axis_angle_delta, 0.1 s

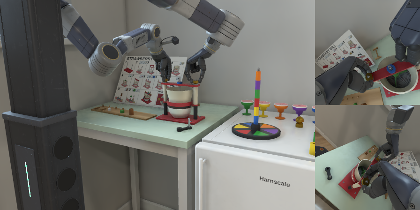R 570 -129 1037, 1 -1 -100, -16 99 -1, 19, tips 13 29 124, 24 62 125, 6 64 125, -10 40 62, -21 39 56. L 572 26 1037, -1 0 -100, -99 -14 1, 18, tips 16 -30 124, 24 -63 126, 6 -63 125, -10 -40 62, -21 -39 56. Base. Camera -564 -654 1218, 82 53 -23, 53 -85 -3

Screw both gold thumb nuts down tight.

right position: 0.0 0.0 0.0; rotation: 0.01 -0.02 -1.00 23.5; gripper: 0.4; thumb: 0.3 1.7 -0.5; index: -0.2 -0.8 -0.2; middle: 0.0 -0.9 -0.3; ring: 0.0 0.0 -0.3; little: 0.0 0.0 -0.1
left position: 0.0 0.1 -0.1; rotation: 0.00 0.00 -1.00 25.5; gripper: 0.3; thumb: 0.1 -1.7 -0.6; index: -0.1 1.0 -0.3; middle: 0.1 0.8 -0.3; ring: 0.0 0.0 -0.3; little: 0.0 -0.1 -0.1
base: 0.0 0.0 0.0
